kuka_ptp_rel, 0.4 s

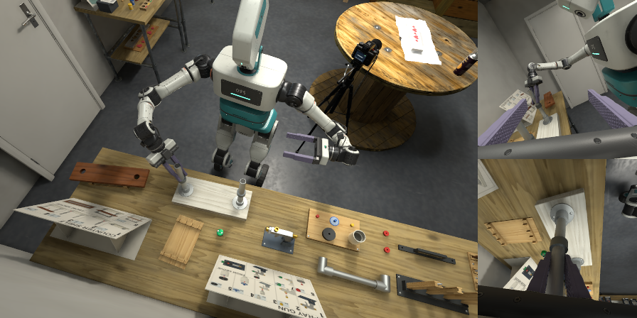R joints 77 35 -57 79 -86 83 146, 581 -105 206, 15 56 -82, -97 26 0, 26. L joints -10 54 41 110 -34 91 -73, 317 286 334, 13 -99 -7, -94 -10 -32, 128. Torso joints 334. Base. Camera 942 266 1194, -48 -15 -87, -37 93 5

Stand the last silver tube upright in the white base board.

R: PTP_REL {A1 -0.45, A2 0.19, A3 -0.09, A4 0.20, A5 -0.10, A6 -0.37, A7 -0.18}
R: GRIP(0.0)
